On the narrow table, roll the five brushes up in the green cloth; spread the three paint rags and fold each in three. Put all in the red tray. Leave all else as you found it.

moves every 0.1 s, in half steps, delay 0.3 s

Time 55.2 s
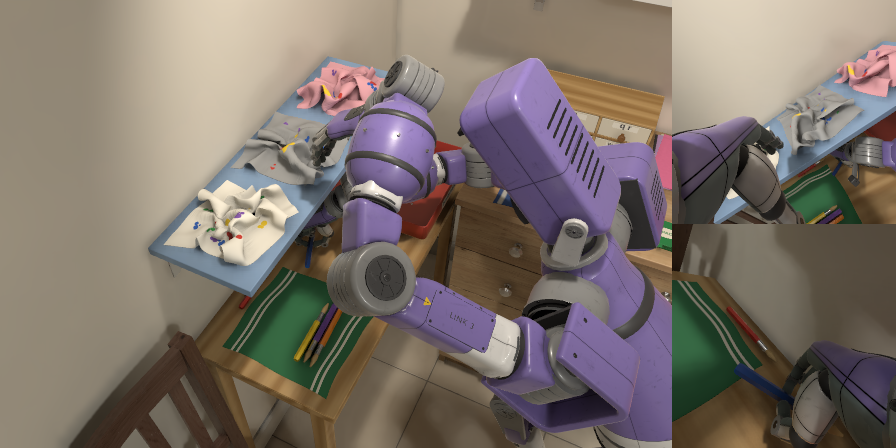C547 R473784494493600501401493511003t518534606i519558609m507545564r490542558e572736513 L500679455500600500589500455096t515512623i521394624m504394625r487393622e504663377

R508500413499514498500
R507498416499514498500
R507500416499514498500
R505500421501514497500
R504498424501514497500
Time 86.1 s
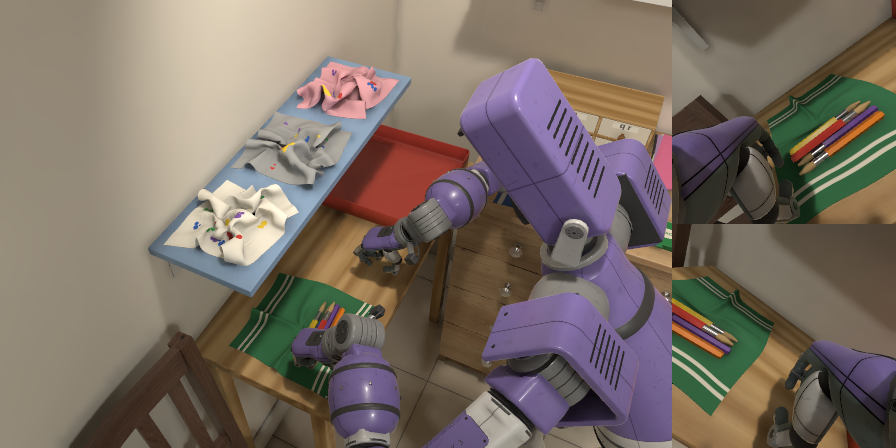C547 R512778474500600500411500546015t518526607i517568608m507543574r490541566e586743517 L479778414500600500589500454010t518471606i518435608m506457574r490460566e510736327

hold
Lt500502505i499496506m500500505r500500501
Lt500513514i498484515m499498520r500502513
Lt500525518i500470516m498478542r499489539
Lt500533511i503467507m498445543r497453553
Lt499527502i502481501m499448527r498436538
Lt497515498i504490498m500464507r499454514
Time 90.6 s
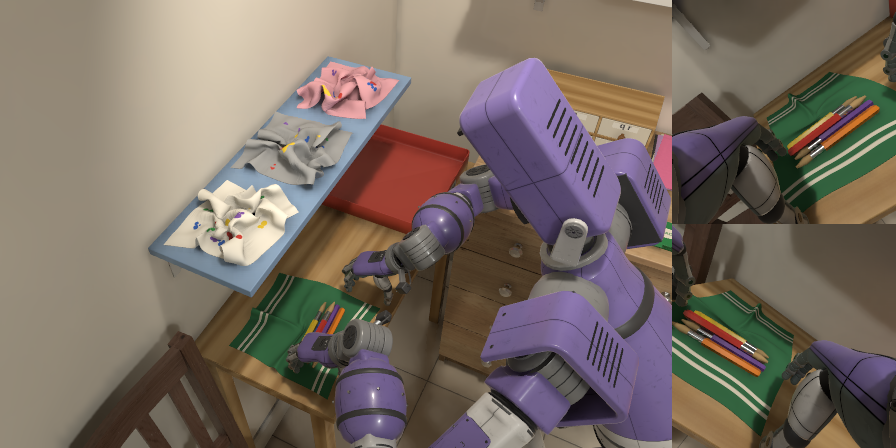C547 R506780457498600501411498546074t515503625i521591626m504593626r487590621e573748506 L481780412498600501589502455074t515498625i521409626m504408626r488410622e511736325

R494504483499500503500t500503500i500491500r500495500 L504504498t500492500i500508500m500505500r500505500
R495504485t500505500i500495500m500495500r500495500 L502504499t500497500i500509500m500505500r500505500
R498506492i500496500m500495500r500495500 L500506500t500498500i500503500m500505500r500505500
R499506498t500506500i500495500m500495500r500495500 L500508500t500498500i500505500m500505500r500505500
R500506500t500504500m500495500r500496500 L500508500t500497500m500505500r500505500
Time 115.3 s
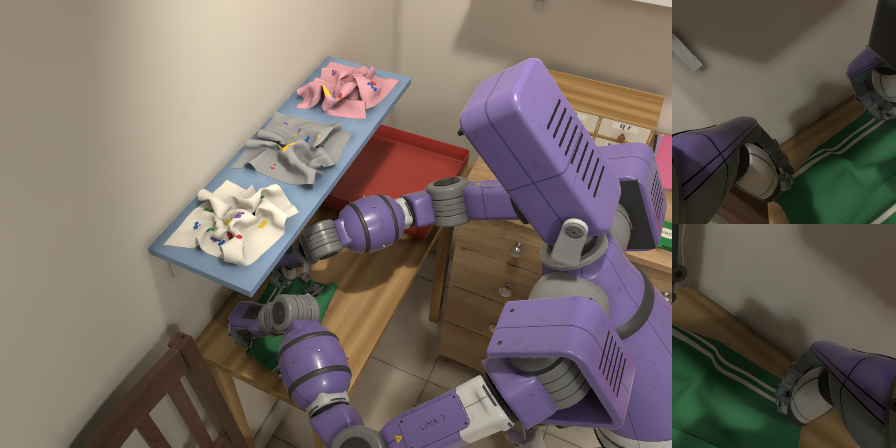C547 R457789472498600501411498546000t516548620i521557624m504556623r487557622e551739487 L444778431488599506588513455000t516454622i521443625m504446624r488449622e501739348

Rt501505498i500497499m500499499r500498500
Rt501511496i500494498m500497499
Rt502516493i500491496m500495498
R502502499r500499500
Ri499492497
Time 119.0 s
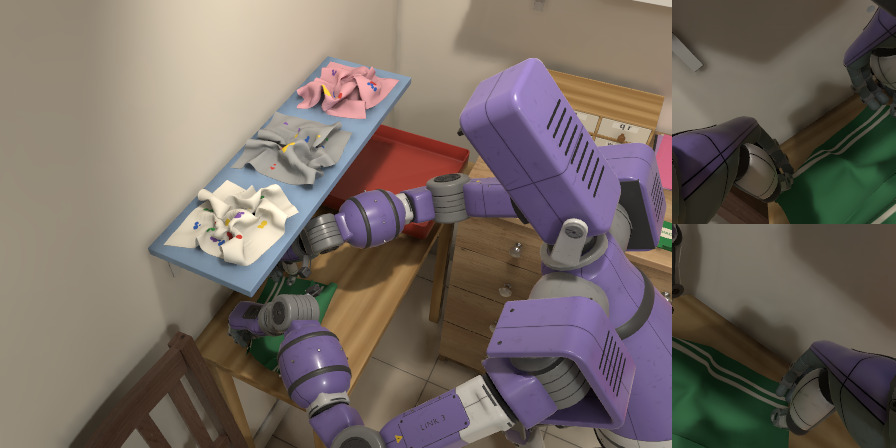C547 R457784473498600502411497546017t514531624i521563625m504563625r487563622e551738489 L444778431488599506588513455000t516454622i521443625m504446624r488449622e501739348

R499500503
Rm500502500
Rt500499500
Rt500497500i500503500m500503500r500502500
hold
Ri500502500
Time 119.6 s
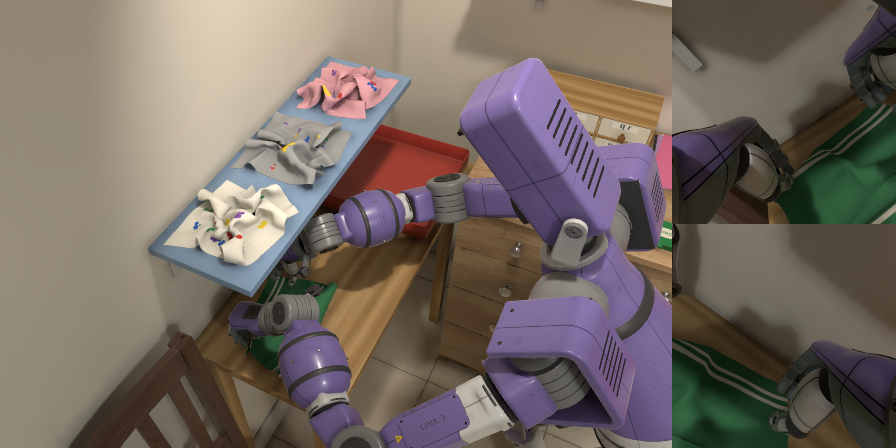C547 R457784473498600502411497546025t515527624i521567625m504567625r487568622e551738489 L444778431488599506588513455000t516454622i521443625m504446624r488449622e501739348

Rt500498500m500501500r500501500
Rt500497500i500502500m500503500r500503500
R499498503
hold
Rt500499500i500501500
Rt500497500i500503500m500503500r500503500
hold
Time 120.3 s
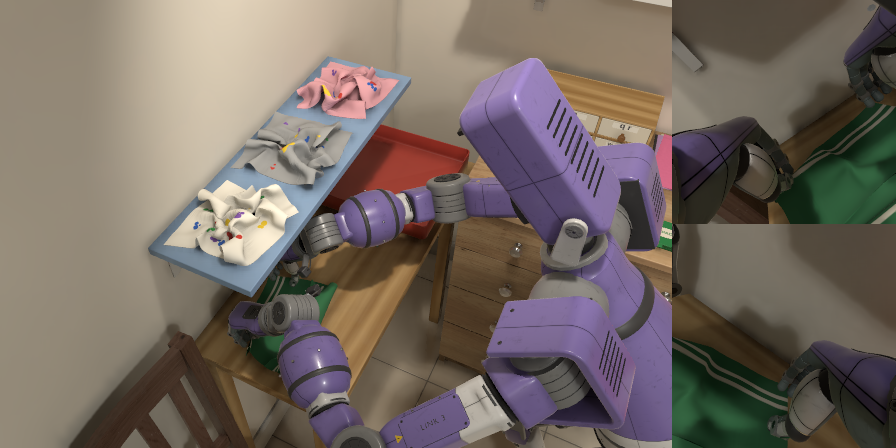C547 R457784473498600502411497546034t515522624i521571625m504572625r487572622e551738489 L444778431488599506588513455000t516454622i521443625m504446624r488449622e501739348

Rm500502500
hold
Rt500497500i500503500m500502500r500503500
hold
Rm500502500
hold
R500504500
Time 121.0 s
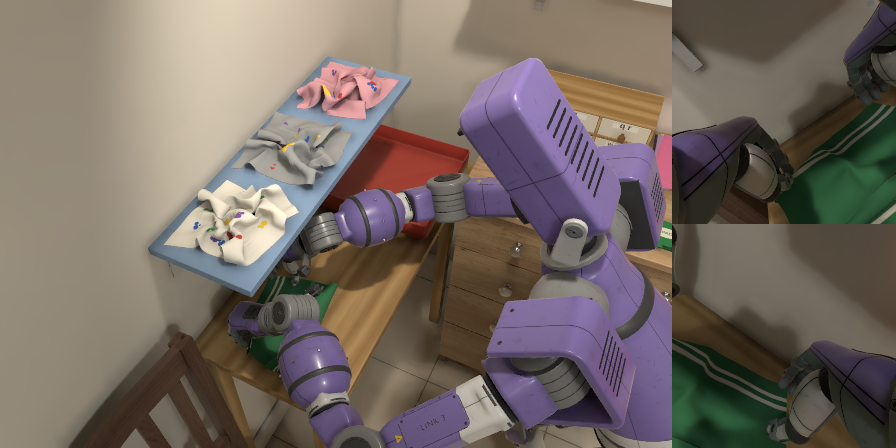C547 R457784473498600502411497546042t515519624i521575625m504575625r487576622e551738489 L444778431488599506588513455000t516454622i521443625m504446624r488449622e501739348

R501508502
R500512500
R500514500
R500516500
R500518500
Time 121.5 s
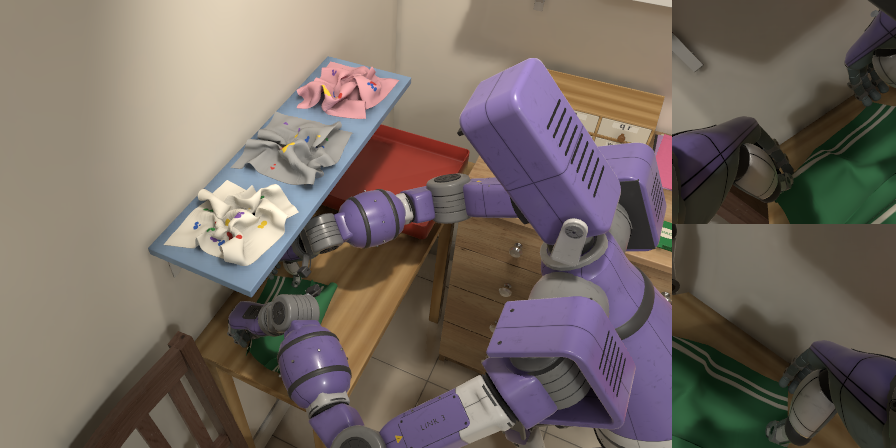C547 R457785473498600502411497546046t515517624i521577625m504577625r487578622e551738489 L444778431488599506588513455000t516454622i521443625m504446624r488449622e501739348

R500512500e498498501
R500506500
hold
hold
Rt501501500r500497500
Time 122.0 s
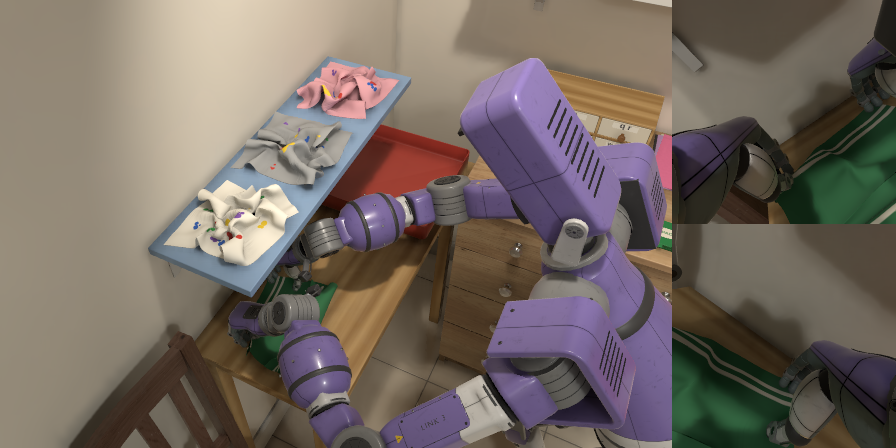C547 R457788473498600502411497545046t514517624i521577625m504577625r487578622e551739488 L444778431488599506588514455000t516454622i521443625m504446624r488449622e501739348

Rt501510499i500495499m500497499r500494500
Rt502518497i500490499m500495499
Rt502522496i500489499m500494499r500496500
Rt501512498m500495500r500496500
Rt500503500m500496500r500495500
Rt499496501m500497500r500494500
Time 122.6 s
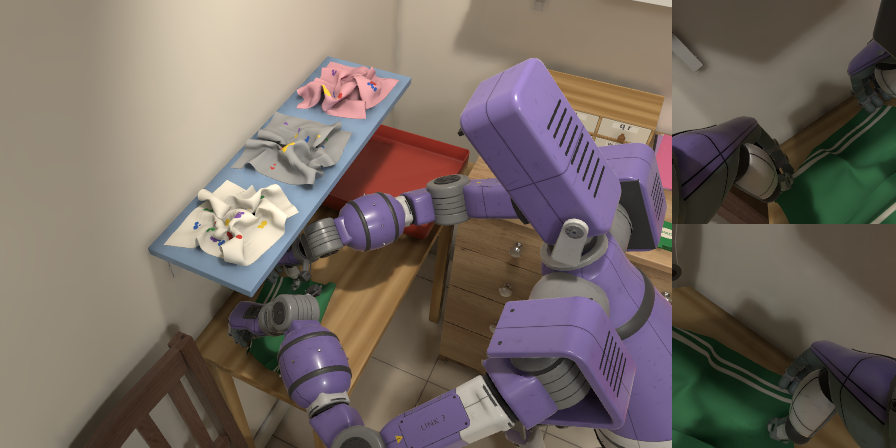C547 R457788473498600501411498545034t515525623i521572625m504575625r487573622e551739488 L444778431488599506588514455000t516454622i521443625m504446624r488449622e501739348

Rt499496502
Rt500495502i500501501m500499501r500498500
Rt500493502i500503501m500501501r500503500
Rt499489502i500505501m500503501r500506500
Rt499489502i500505501r500506500
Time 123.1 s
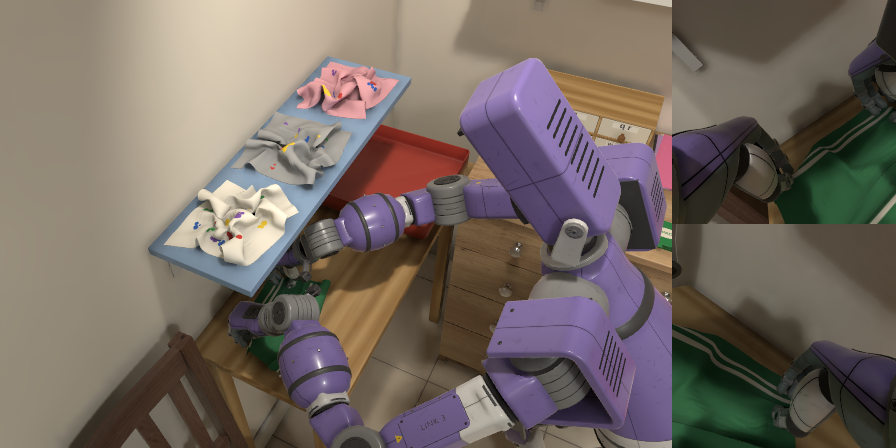C547 R457789473498600502411497546018t516534622i521565624m504569624r487566622e551739488 L444778431488599506588514455000t516454622i521443625m504446624r488449622e501739348

Rt499489501
Rt500493501i500499500m500499500r500499500
Rt500494501
Rt500499501i500497500r500496500
Rt501506499i500495499m500499499r500495500
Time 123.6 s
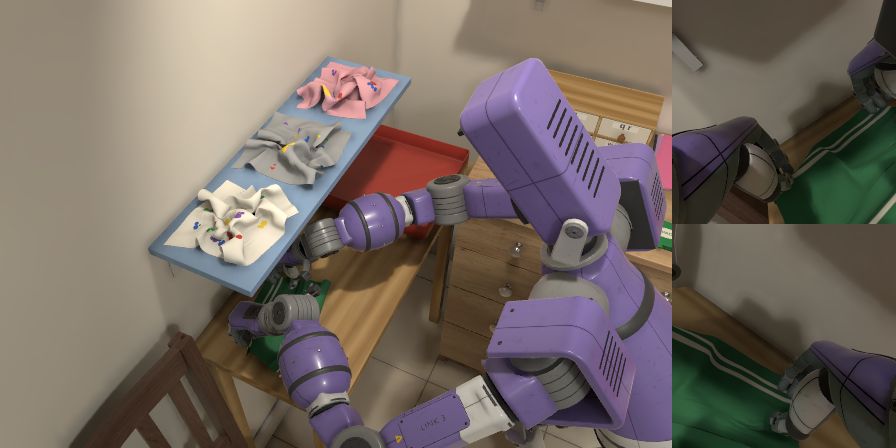C547 R457788473498600502411497546030t515526624i521571626m504571625r487572622e551739488 L444778431488599506588514455000t516454622i521443625m504446624r488449622e501739348

Rt501512497i500493498m500497499r500495500
Rt502519495i500490497m500495499
Rt502516496i500492498m500495499
Rt501509498r500498500
Rt500504499i500497500m500497500r500497500
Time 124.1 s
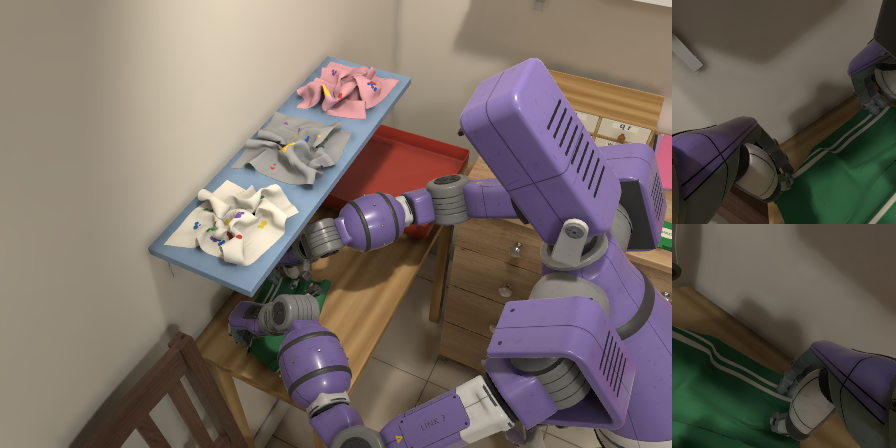C547 R457788473498600501411498546022t515530623i521565624m504569624r487566622e551739488 L444778431488599506588514455000t516454622i521443625m504446624r488449622e501739348

Rt499500500m500497500r500496500
Rt499497502i500500501m500498501
Rt499494503i500501501m500500501r500497500
Rt499493503i500502501r500497500
Rm500500501r500497500
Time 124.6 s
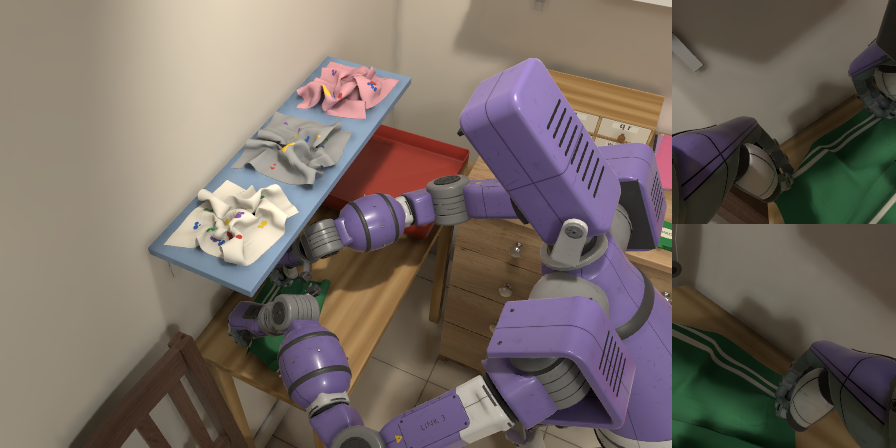C547 R457789473498600502411497546000t517545619i521557623m504562623r487562622e551739488 L444778431488599506588514455000t516454622i521443625m504446624r488449622e501739348

Rt500496501i500502501
Rt500496502i500502501
hold
Rt500497501
Rr500499500
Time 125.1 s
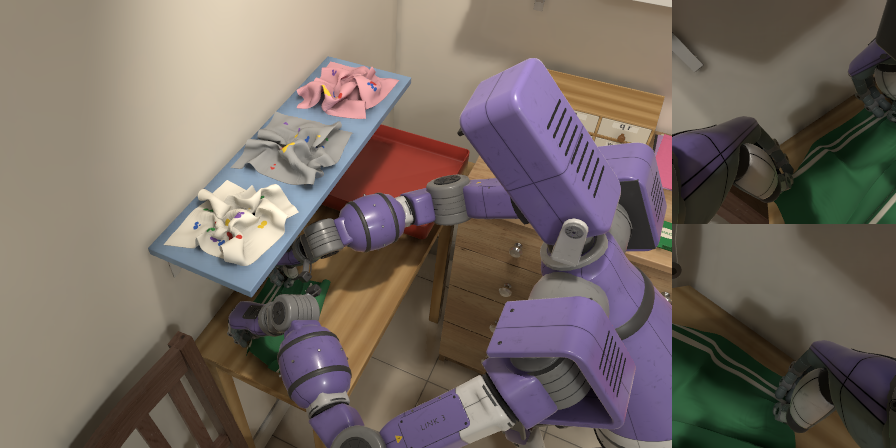C547 R457789473498600502411497546007t515538622i521558624m504561624r487557622e551739488 L444778431488599506588514455000t516454622i521443625m504446624r488449622e501739348

hold
R500502500t500497501r500501500
Ri500500501m500498501r500503500
Rt500503500i500498500m500499500r500500499
Rt501511497i500493498m500497499r500498500
Rt502518494i500490496m500495498r500497500
Rt502515494i499491497
R500500500t501511495i499493497m500496499r500498500
